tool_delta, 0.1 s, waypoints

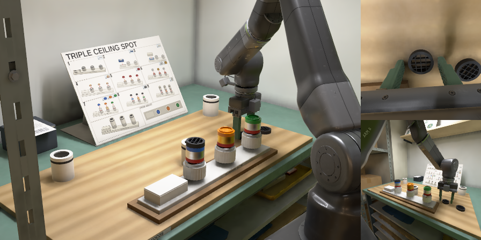R 204 540 1309, 0 100 0, 67 0 75, 59. Base. Camera 574, 1 36 93, 100 -1 0

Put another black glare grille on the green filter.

R500501503500501499500 B500500500
